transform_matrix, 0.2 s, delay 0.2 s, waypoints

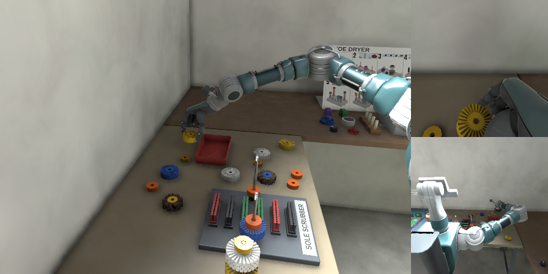R 679 -354 72, 21 31 -93, 85 -53 1, 36, tips 15 9 125, 16 76 126, 6 44 63, -10 42 57, -22 42 51. Base. Camera 501 574 538, 12 -88 -45, -99 -14 1
matrix: 0.492 0.846 0.207 0.679 0.788 -0.533 0.308 -0.354 0.371 0.012 -0.929 0.072; gripper: 0.036; thumb: 0.015 0.009 0.125; index: 0.016 0.076 0.126; middle: 0.006 0.044 0.063; ring: -0.010 0.042 0.057; little: -0.022 0.042 0.051
base: 0.000 0.000 0.000

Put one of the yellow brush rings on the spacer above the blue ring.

matrix: 0.342 0.928 0.146 0.633 0.861 -0.372 0.347 -0.269 0.376 0.007 -0.927 0.098; gripper: 0.022; thumb: 0.016 0.024 0.124; index: 0.017 0.062 0.124; middle: 0.006 0.045 0.062; ring: -0.010 0.041 0.057; little: -0.021 0.041 0.053
base: -0.001 0.000 0.000
